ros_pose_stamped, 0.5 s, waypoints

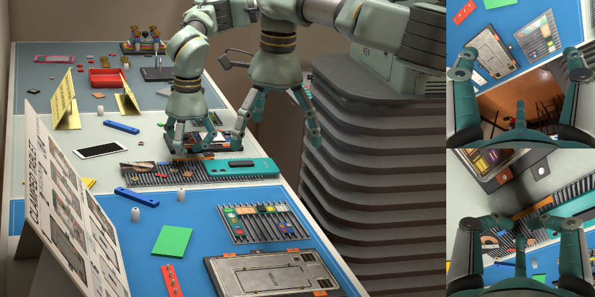R 486 -88 33, -2 1 -100, -52 85 2, 25, tips 0 -21 131, 18 10 130, -17 10 130. L 409 263 221, 0 0 -100, 0 -100 0, 142, tips 0 82 147, 71 -41 147, -71 -41 147. Base. Camera 786 1410 696, -23 -89 -39, -97 22 6
right_pose: {position: {x: 0.4857, y: -0.0882, z: 0.0327}, orientation: {x: 0.270, y: -0.963, z: -0.009, w: 0.009}}
right_gripper: {position: 0.0247}
right_thumb: {thumb_x: 0.0000, thumb_y: -0.0209, thumb_z: 0.1307}
right_index: {index_x: 0.0176, index_y: 0.0099, index_z: 0.1305}
right_middle: {middle_x: -0.0173, middle_y: 0.0100, middle_z: 0.1303}
left_pose: {position: {x: 0.4093, y: 0.2626, z: 0.2208}, orientation: {x: 1.000, y: 0.000, z: -0.001, w: 0.000}}
left_gripper: {position: 0.1421}
left_thumb: {thumb_x: 0.0000, thumb_y: 0.0820, thumb_z: 0.1466}
left_index: {index_x: 0.0711, index_y: -0.0411, index_z: 0.1465}
left_middle: {middle_x: -0.0711, middle_y: -0.0411, middle_z: 0.1465}
base: {forward: 0.0000, left: 0.0000, turn_left: 0.000}

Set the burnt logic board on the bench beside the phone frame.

right_pose: {position: {x: 0.4772, y: -0.1369, z: 0.0435}, orientation: {x: 0.449, y: -0.894, z: -0.002, w: 0.002}}
right_gripper: {position: 0.0207}
right_thumb: {thumb_x: 0.0000, thumb_y: -0.0206, thumb_z: 0.1326}
right_index: {index_x: 0.0177, index_y: 0.0104, index_z: 0.1326}
right_middle: {middle_x: -0.0178, middle_y: 0.0104, middle_z: 0.1324}
left_pose: {position: {x: 0.4092, y: 0.2625, z: 0.2209}, orientation: {x: 1.000, y: 0.000, z: -0.001, w: 0.000}}
base: {forward: -0.0001, left: 0.0000, turn_left: 0.000}
